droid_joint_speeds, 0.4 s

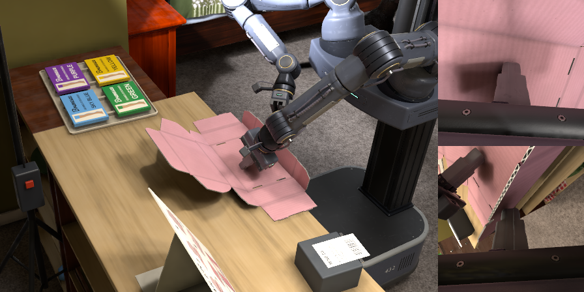R joints 42 90 43 124 5 -45 -8, 427 15 762, 56 58 -59, -47 -37 -80, 0. L joints 10 68 12 83 -4 21 2, 562 64 731, 15 -48 -86, 8 -87 49, 0. Torso joints 514. Base. Camera 1367 1221 1870, -42 -68 -61, -87 50 4

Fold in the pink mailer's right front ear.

[0.38, -0.26, -0.33, 0.24, -0.31, 0.00, -0.10, 1.00, 0.00, 0.00, 0.00, 0.00, 0.00, 0.00, 0.00, 1.00, 0.000, 0.000, 0.000, 0.000]
